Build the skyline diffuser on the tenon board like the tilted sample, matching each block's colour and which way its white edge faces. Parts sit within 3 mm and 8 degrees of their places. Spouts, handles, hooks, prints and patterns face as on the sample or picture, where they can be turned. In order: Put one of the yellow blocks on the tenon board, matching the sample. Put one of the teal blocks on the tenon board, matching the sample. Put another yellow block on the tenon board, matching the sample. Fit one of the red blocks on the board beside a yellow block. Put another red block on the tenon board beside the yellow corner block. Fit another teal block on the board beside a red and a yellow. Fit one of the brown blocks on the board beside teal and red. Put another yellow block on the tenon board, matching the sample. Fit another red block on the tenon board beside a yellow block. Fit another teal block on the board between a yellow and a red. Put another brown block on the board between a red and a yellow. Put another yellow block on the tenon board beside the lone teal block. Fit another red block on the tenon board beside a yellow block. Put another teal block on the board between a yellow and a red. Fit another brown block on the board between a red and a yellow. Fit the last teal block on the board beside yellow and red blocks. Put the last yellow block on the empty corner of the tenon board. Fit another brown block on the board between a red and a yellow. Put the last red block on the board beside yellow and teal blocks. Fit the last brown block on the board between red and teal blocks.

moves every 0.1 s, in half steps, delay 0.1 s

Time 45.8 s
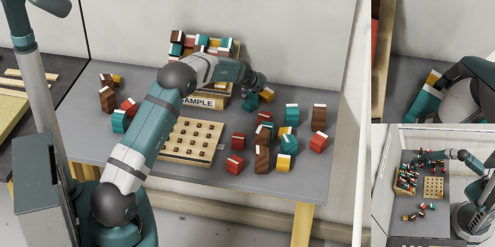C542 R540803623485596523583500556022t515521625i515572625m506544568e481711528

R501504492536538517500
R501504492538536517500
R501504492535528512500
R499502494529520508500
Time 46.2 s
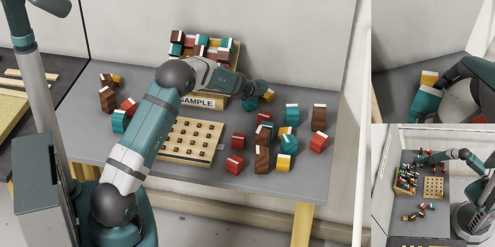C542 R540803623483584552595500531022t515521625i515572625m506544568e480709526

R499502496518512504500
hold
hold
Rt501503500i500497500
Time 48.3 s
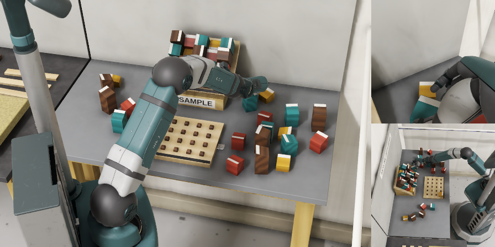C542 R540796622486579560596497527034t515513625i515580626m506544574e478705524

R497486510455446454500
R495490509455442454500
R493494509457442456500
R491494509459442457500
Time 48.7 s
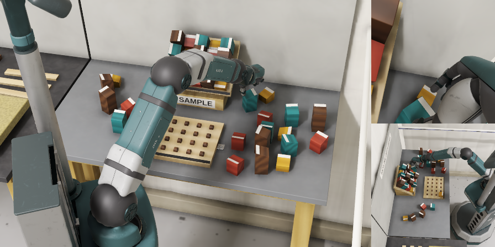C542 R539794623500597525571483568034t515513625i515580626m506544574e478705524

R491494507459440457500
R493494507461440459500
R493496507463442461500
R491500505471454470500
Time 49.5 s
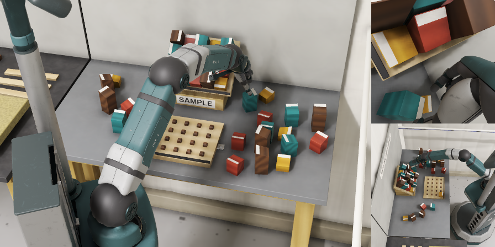C542 R538793624537593496511500599034t515513625i515580626m506544574e476708528

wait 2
R500512498
R500524496
R502538496
R502544498
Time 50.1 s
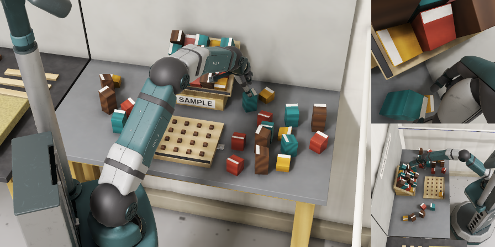C542 R538795624537593496511500599034t515513625i515580626m506544574e476709529

R500538498
R500524500t500505500i500495500
hold
Rt500505500i500495500
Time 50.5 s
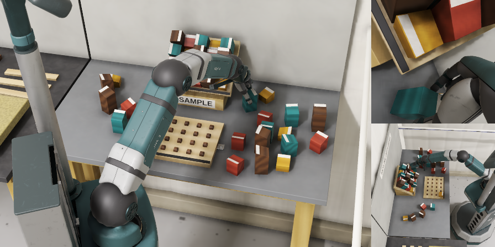C542 R539802624537593496511500599033t515514625i515579626m506544574e478712530

Rt500505500i500494500
R498500498i500494500
Rt500501500i500498500
Rt500504499i501497499m500500498
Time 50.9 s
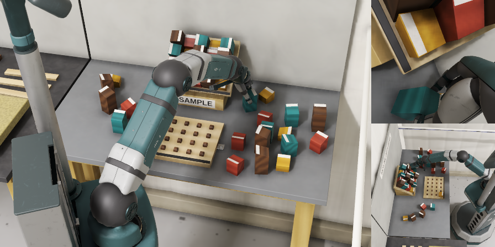C542 R539803624537593496511500599025t516518625i515574626m506544574e478712531

Rm500500497
R502500500500502502500t500506499i500495499m500500497
R502498500503512510500m500500497
R504498500503524521500m500500497
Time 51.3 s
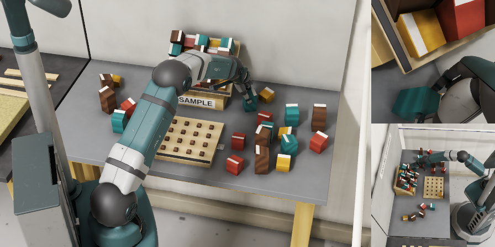C542 R539803624536593496512500599024t516520624i516573625m506544571e478712531

R506498501506536529500
R508498501510544533500
R508498499514548532500
R506498497516546530500
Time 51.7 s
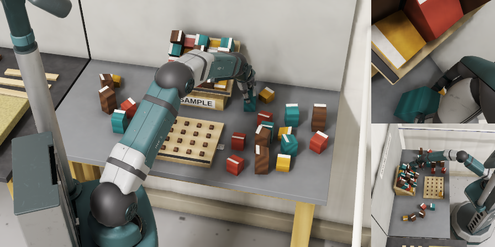C542 R539803624520598494531500595023t515520624i515573625m506544569e479714531

R504500497515540526500
R504500497512532520500
R502500498507518511500
hold
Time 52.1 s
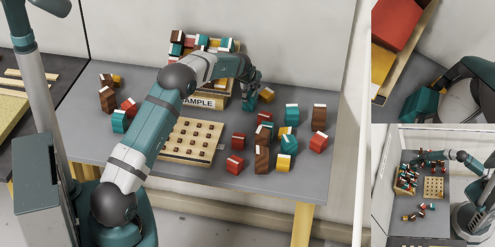C542 R539803624497600502561500580023t515520624i515573625m506544569e481714531

hold
hold
R502498498t500508499i501491499
R500494498t501514497i502486497m500500498
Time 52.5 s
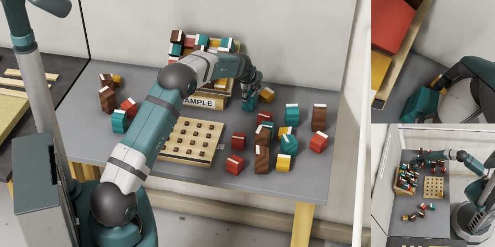C542 R539803624495600503563500578023t515520624i515573625m506544569e481714531

R491480493t501517496i502484496m500500497
R476466483500498498500i502484496m500500497
R449458459498492498500m500500497
R421460436497488496500m500501498
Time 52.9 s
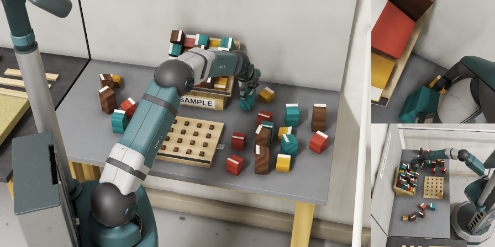C542 R536798621496600504562500579021t516521624i515571625m506544566e479710529

R405464424497484496500m500501498
R399470421495484495500
R401478423494484497500
R405486426494484497500
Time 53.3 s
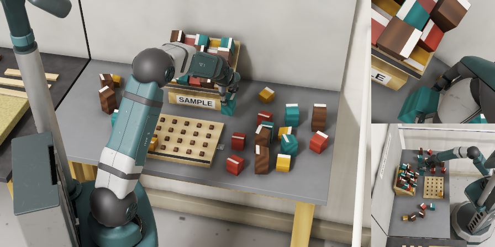C542 R517791605500600501553499585022t516521624i515571625m506545563e468693517

R426502444496486498500
R456516466496492500500
R479518487
hold
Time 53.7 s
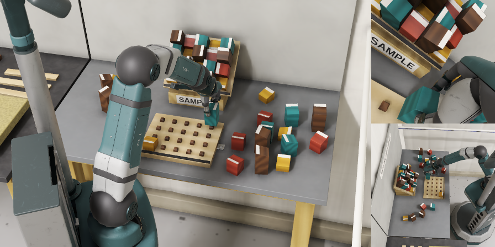C542 R504793595502600499546500589022t516521624i515571625m506545563e460685508

hold
hold
R500506500500496498500
R500512500500494496500
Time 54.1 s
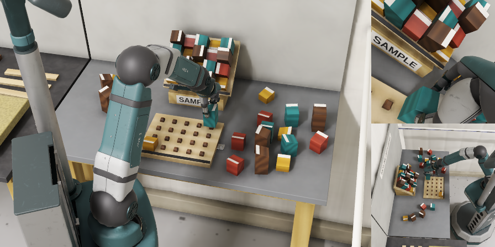C542 R504793595501600498546501589022t516521624i515571625m506545563e460685508

R500516498
R500516500
R500510500500500500500
R500504500
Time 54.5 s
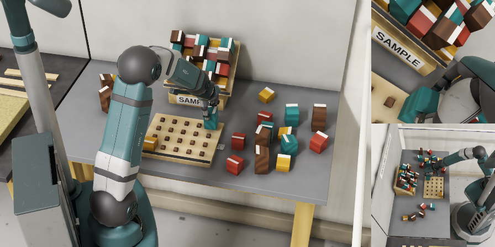C542 R504796595503600498544500590022t516521624i515571625m506545563e461686509

hold
hold
R500502498t501525493i503475492
R502506498t503536487i506465486
R502510498t503537487i506464486
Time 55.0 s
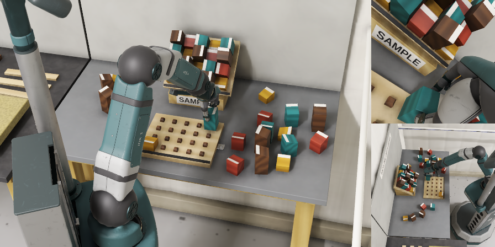C542 R504797595503600498544500590021t516522624i514571625m506545563e461686509

R502516498
R502522498
R502526498
hold
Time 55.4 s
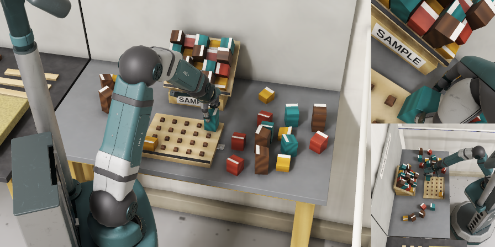C542 R504798595504600499544499590020t516522624i514571625m506545563e461687510

hold
hold
R500518500
R500520500
hold
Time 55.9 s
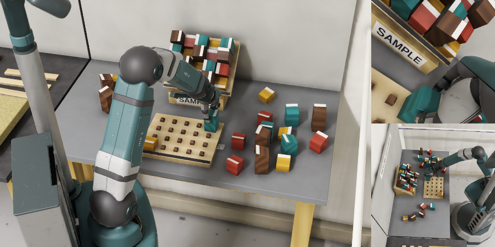C542 R505799595504600499544499590020t516522624i514571625m506545563e462687511

hold
R500510500t501519495i503481495
R500502500t501500500i500499500
R500500500t500498500i500502500
R500494500i500501500
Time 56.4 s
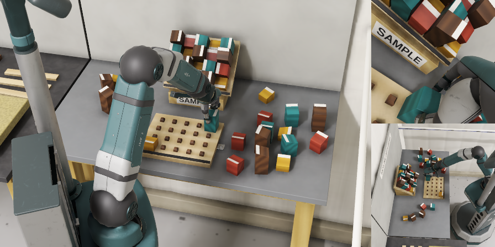C542 R505799595503600498544500590023t515520624i514571625m506545563e462687511

R500468498t500499500i500502500
R504438502502502500500t500495500i500505500m500500501
R521432513504508502500t500493500i500507500m500499505
R541450529505516507500t500495500i501505500m500500506
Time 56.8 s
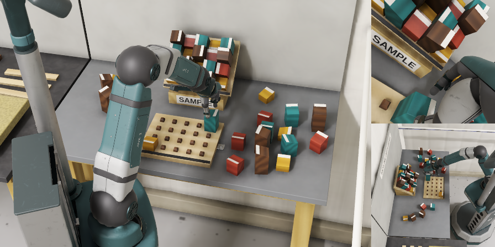C542 R505791595503600499545499589028t515517624i514576625m506545564e460685507

R568484551509524511500t500499500i501502500m500500506
R589510566510530513500m500500506
R600528571514534514500m500499505
R602536571516536514500
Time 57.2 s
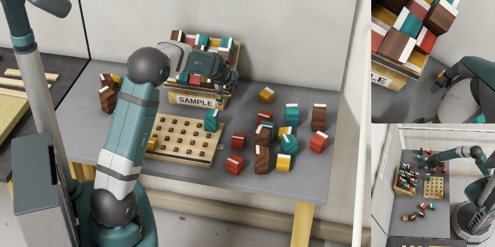C542 R520788607495600505561499579032t515514624i515579625m506544572e465690513

R600538569516536514500
R600538569516534514500
R602538569517532512500
R598538569517530512500
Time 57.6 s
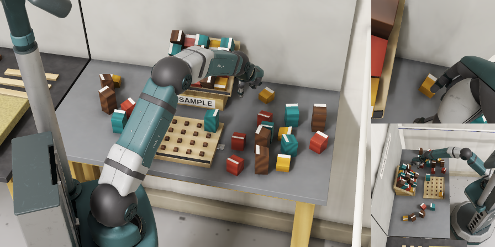C542 R540795622487598518579499562032t515514624i515579625m506543574e478706525

R585532559513524510500
R567526547511518505500
R537514525
R515506508
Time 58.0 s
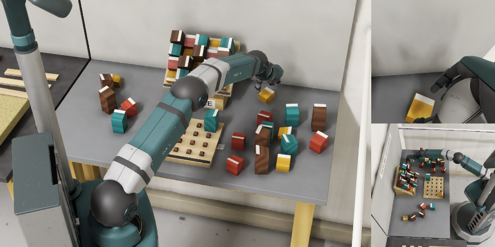C542 R555802634484595528587501549032t515514624i515579625m506543574e488728534

hold
hold
R500514500500500500500
R498526502
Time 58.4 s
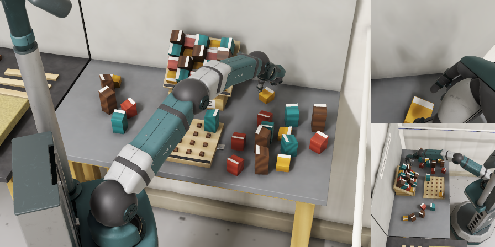C542 R556802634485595528587500549032t515514624i515579625m506543574e489730534

R498540502
R500544500
R500536500
R500522500t500505500i500495500
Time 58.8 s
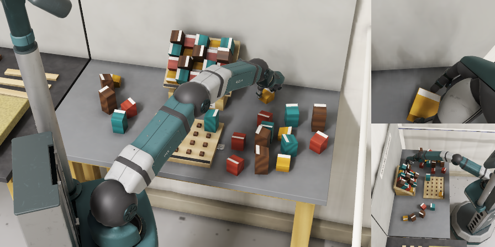C542 R556810634484595528587500549032t515514624i515579625m506543574e489734535

R500508500
Rt500505500i500495500
Rt500504500i500496500
Rt500504500i500496500
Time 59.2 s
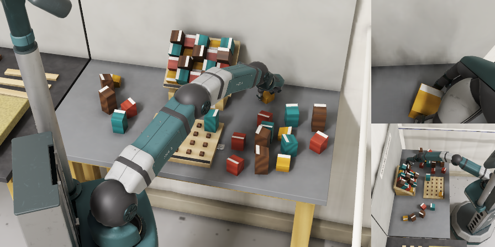C542 R556812634484595528587500549024t515519624i515574625m506543574e490735536

Rt500499500i500495500
Rt500502500i500497500
Rt500503499m500500497
R500500500498498500500t500507499i500497499
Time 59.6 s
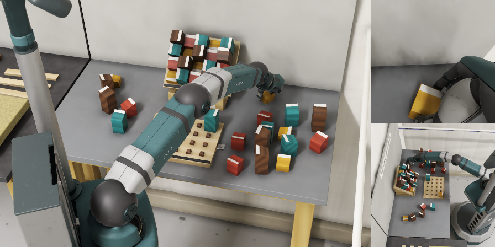C542 R556812634484595528587500549024t515519625i515572625m506543574e490735536

R500500502493490495500m500500497
R500500502487482492500i501496499m500500497
R498500504483476488500t500504500
R498500504482470486500
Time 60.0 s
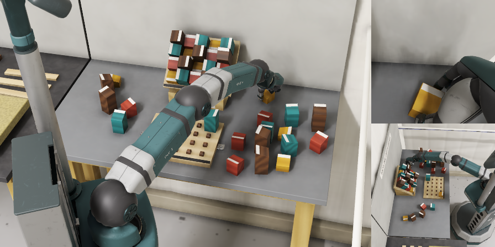C542 R556812634486597521583500556022t515521624i515573625m507543570e490738536

R498500504482472486500
R498500504487478488500
R498500502493488493500
hold
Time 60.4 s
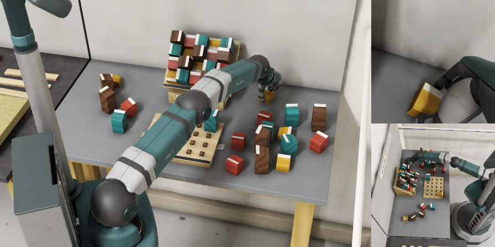C542 R556812635492599509572500570022t515521625i515572625m507543569e490743538

hold
R500498500500500500500t500506499i500494499
R500494500t501511498i501489498m500501499
R498474500t501516497i501484497m500500497
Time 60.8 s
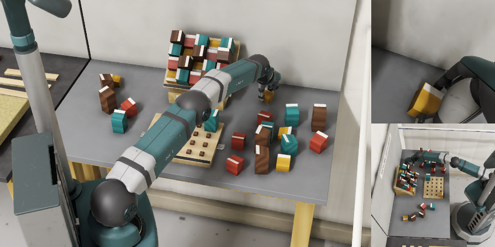C542 R556812635493599507570500571022t515521625i515572625m507543569e490743538

R495450495i502484497
R476420481t501517496m500500497
R454404464500498500500m500500497
R430406445500496500500m500501498
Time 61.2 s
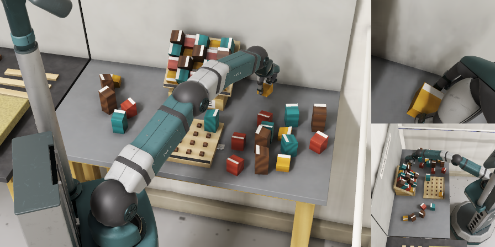C542 R553800632493599508570500571021t515522624i515571625m507544565e488734536

R414428431496492500500
R408446428488482497500
R409456434477466493500
R418466447463450489500i502484496m500501499
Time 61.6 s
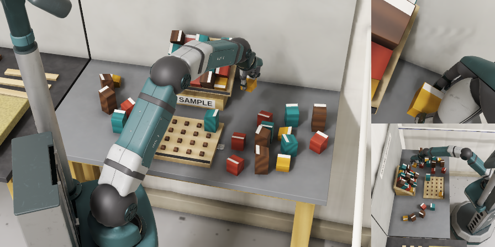C542 R535786618495600503563501578021t515522624i515572625m507544564e477705525

R427472457457436489500
R432476463455430488500
R436478466455426490500
R437482468457424493500
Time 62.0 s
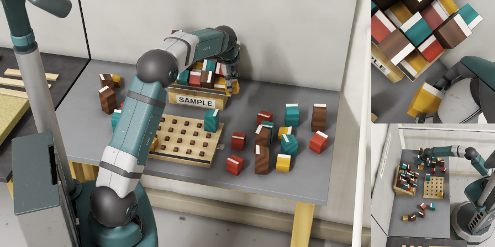C542 R522780609507597478530519593021t515522624i516571625m506545563e470697520

R439486470460422495500
R437488470462420497500
R439490470464418499500
R439492472465418504500
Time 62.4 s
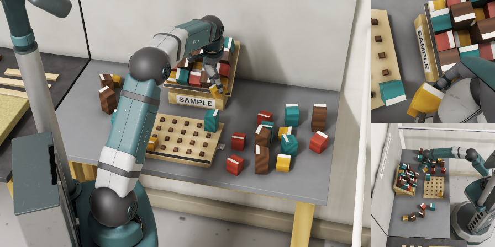C542 R509776601532586461474548584021t515522624i516571625m506545563e465695521

R439496474467418506500
R440498476469418508500
R440502476470418510500
R440506480472418515500
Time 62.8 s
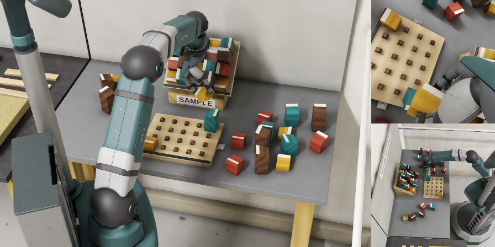C542 R499775596549580466437560550021t515522624i516571625m506545563e461695522

R442510483472418517500
R443516489473418521500
R446522493475420523500
R448528498475422525500
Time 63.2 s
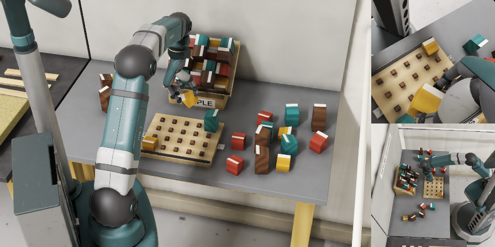C542 R485778593555582484417553486021t515522624i516571625m506545563e456696526

R452534498476424529500
R456544499476424533500
R462554499475426535500
R469568502477430539500
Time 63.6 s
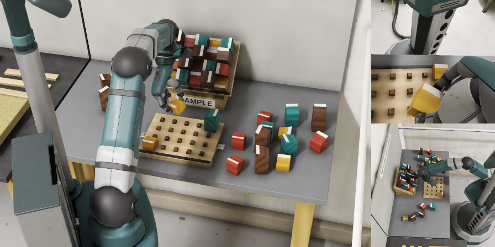C542 R475786593541591497430529434021t515522624i516571625m506545563e453702532

R480576501479438542500
R490566501484454532500
R498548500489472523500
R500524500495486511500
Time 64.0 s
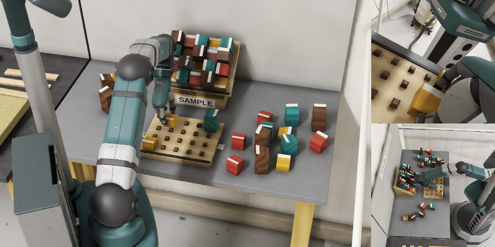C542 R470800593518598495458504410021t515522624i516571625m506545563e453714541

hold
R500500500
Rt502516496
hold
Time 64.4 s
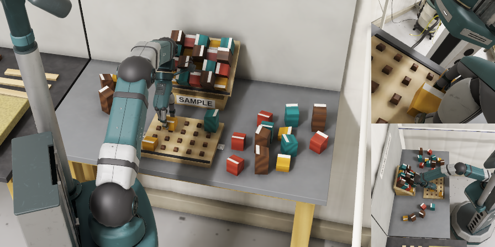C542 R470802593515599494461501408021t515522624i516571625m506545563e454717543

R500504500498500500500
R502510500496500501500
R502514500
R500516500
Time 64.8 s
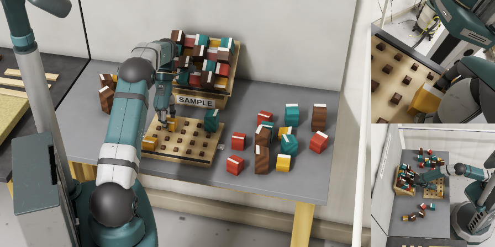C542 R470804593514599493461499408021t516522624i516571625m506545563e454718544

hold
hold
hold
R502502500t501520495i502480494
R502506500t503531490i504469489m500499501
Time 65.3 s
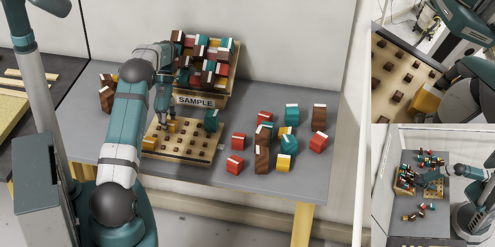C542 R470805593514599493461499408021t516522624i516571625m506545563e454719545

R500512500t503536487i505465486
R500516500t504537486i506464485m500499500
R500522500m500500499
R500524500
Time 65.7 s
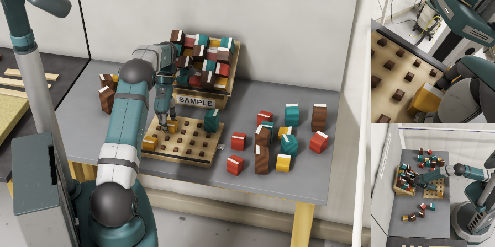C542 R470807593514599493461499408020t516523624i515571625m507544563e454720545

hold
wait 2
R502508500t500519495i502481495
R500502500t500501500i500499500
R500500500t500498500i500502500
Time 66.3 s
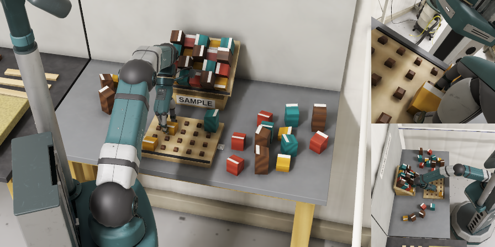C542 R470808593514599493461499408020t517522624i515571625m507545563e454721545

R500496500t500499500i501500500
R500478500t500498500i500502500
R505458495500502500500t500495500i500503500m500500501
R530448473500508500500t499492500i500508500m500499505
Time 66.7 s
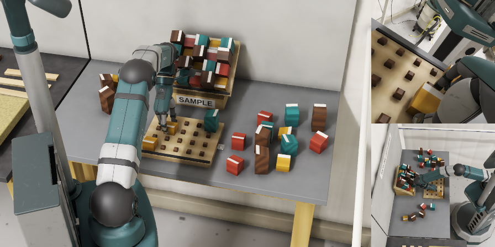C542 R470806594514599493461499408024t517520624i515574625m507545563e454720545

R559452451500514500500t498494500i500506500m500499506
R581468432502520502500t498498500i500503500m500500506
R591488421502524500500m500500506
R593498417500528500500m500500505
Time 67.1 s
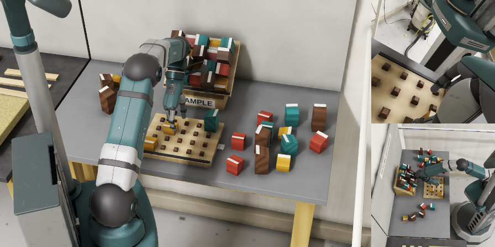C542 R480797585513599492453499412033t516513624i515580625m507544568e460710538

R593500419500528500500m500500504
R593500419500528500500
R593500419502530500500
R590502423502530500500
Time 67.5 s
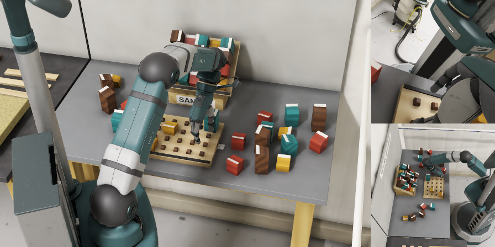C542 R500797567511599491436500423033t515514624i515580625m507544574e472704527

R584502426500528500500
R564502443500522500500
R541500465500514500500
R518500486
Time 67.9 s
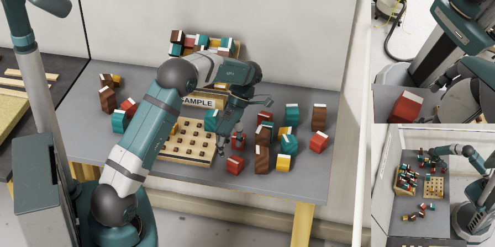C542 R518797551508599490422500437033t515514624i515580625m507544574e482703519

hold
hold
hold
hold
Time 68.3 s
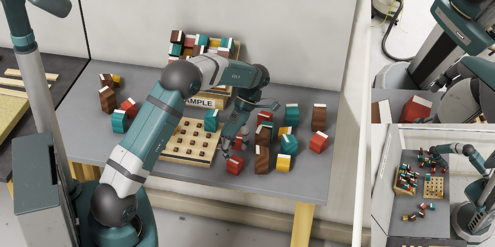C542 R521797550508599490420500439033t515514624i515580625m507544574e484703518

hold
R500512500500502500500
R500526500
R500538500
